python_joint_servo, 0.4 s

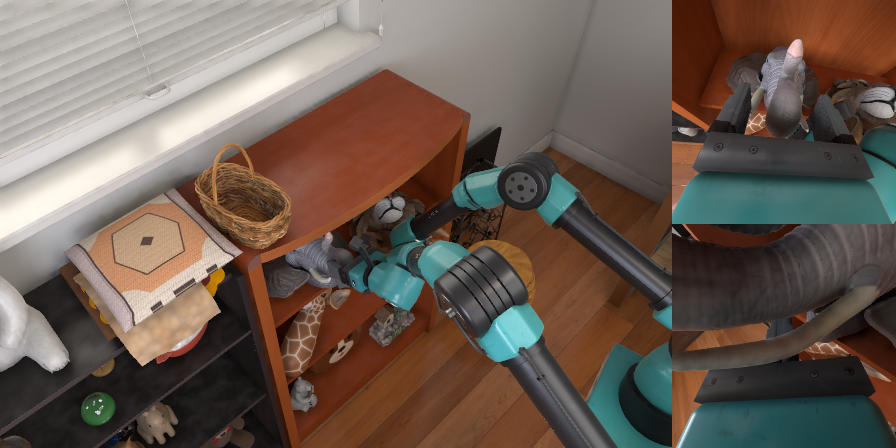R joints 1 65 80 121 39 27, 789 -3 64, 71 66 -24, 64 -75 -18, 0. L joints -22 51 99 25 -41 146, 762 10 190, 93 -19 -31, -20 -98 0, 74. Camera 237 685 1257, 42 -52 -74, -80 -60 -4
right.servo_j([0.010, 1.136, 1.404, 2.113, 0.687, 0.473])
right.gripper.move(0.000)
left.servo_j([-0.377, 0.892, 1.729, 0.436, -0.721, 2.551])
left.gripper.move(0.074)

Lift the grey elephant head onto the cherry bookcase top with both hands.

right.servo_j([0.009, 1.136, 1.404, 2.116, 0.688, 0.470])
left.servo_j([-0.378, 0.891, 1.730, 0.435, -0.721, 2.552])
left.gripper.move(0.035)
